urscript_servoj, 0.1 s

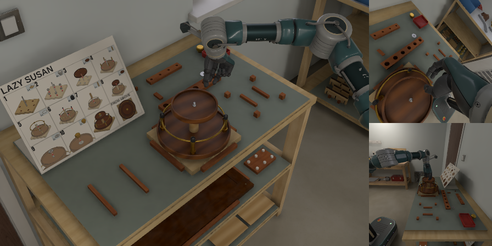R joints 31 111 -36 77 -92 100 -53, 276 -692 225, 28 6 -96, -84 -47 -27, 24, tips 15 27 124, 24 66 125, 6 66 125, -10 40 66, -22 39 60. Torso joints 647. Base. Camera 829 196 1066, -33 -63 -70, -89 46 0
servoj([0.5424, 1.9323, -0.6224, 1.3502, -1.6089, 1.7533, -0.9226])
rq_move(190)
set_thumb([0.015, 0.027, 0.124])
set_index([0.024, 0.066, 0.125])
set_middle([0.006, 0.066, 0.125])
set_ring([-0.010, 0.040, 0.066])
set_little([-0.022, 0.039, 0.060])
set_torso([0.647])
set_base([0.000, 0.000, 0.0000])

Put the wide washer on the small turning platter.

servoj([0.5424, 1.9316, -0.6229, 1.3486, -1.6093, 1.7526, -0.9235])
rq_move(189)
set_little([-0.021, 0.039, 0.060])
set_base([0.000, -0.002, 0.0000])
